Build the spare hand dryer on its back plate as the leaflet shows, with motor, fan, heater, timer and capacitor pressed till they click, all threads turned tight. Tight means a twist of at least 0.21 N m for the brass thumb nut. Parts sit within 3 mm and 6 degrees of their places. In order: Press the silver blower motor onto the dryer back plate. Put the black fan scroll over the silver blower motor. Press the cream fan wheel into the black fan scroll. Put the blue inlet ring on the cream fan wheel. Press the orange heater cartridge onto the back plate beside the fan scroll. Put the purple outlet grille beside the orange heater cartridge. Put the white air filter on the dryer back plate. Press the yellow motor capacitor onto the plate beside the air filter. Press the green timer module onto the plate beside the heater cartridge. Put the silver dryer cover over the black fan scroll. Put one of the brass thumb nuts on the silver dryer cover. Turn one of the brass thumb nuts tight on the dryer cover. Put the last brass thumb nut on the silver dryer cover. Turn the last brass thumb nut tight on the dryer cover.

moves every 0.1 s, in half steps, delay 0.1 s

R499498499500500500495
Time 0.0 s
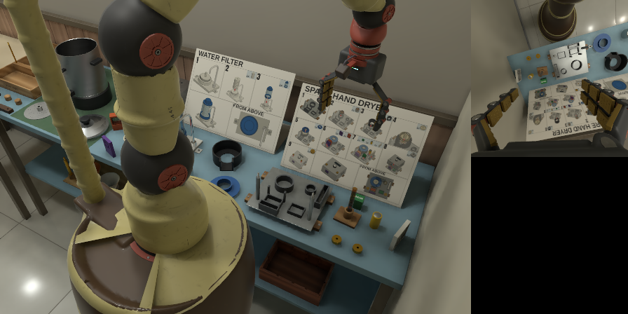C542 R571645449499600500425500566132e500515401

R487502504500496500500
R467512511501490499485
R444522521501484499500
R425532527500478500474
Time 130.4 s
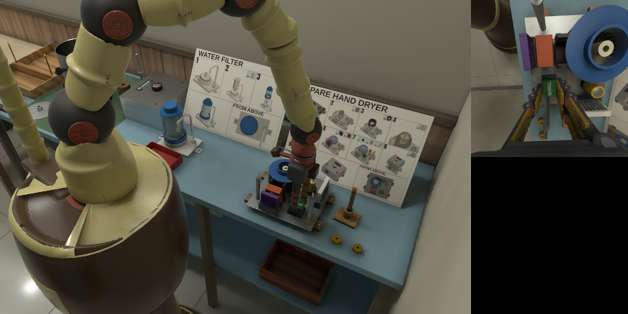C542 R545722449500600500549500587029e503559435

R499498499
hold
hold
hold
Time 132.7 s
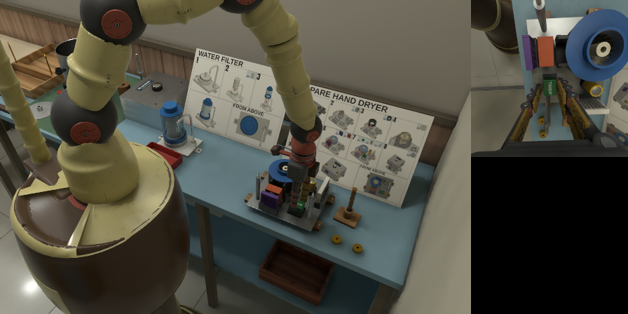C542 R545717449500600500549500587035e500553434

R488410505500498500500
R480414523500494500500
R465432542499490501503
R447456561499484501500
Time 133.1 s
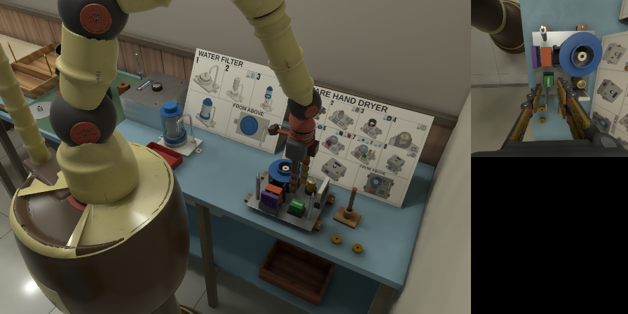C542 R541700453501600500546500589035e490541435

R435472574500480500505
R429478580500480500500
R427480581501480501500
R426480582501478501500
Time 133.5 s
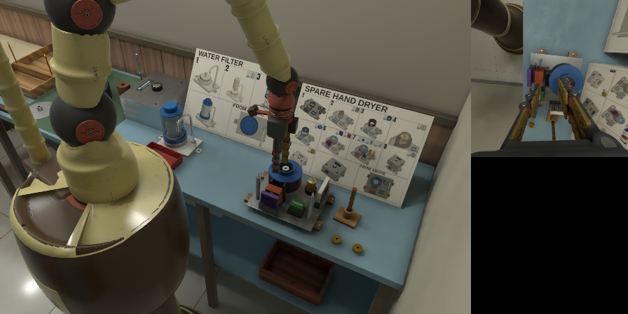C542 R529696468501600499534500594040e482537441

R426480582501478501503
R427480584501478501500
R429482582501480501500
R429482582501480501500
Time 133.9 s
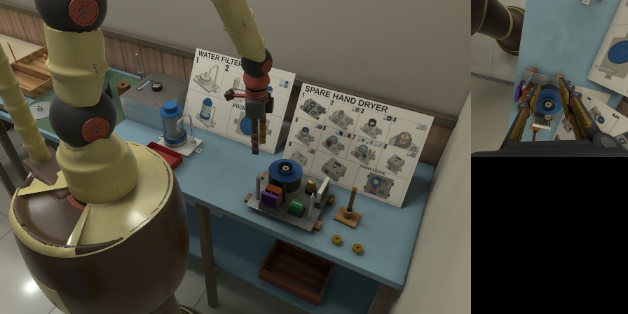C542 R512692488501600499517501599043e470533451

R427482581503478503503
R427480581503478503500
R429480582501478501500
R429480582501480501500
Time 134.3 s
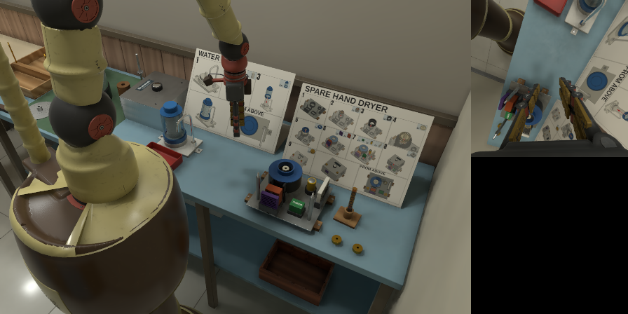C542 R497688505501600499501501600046e460532459

R429482582501480501503
R430482581503478503500
R430482581503478503500
R430480581501480501500
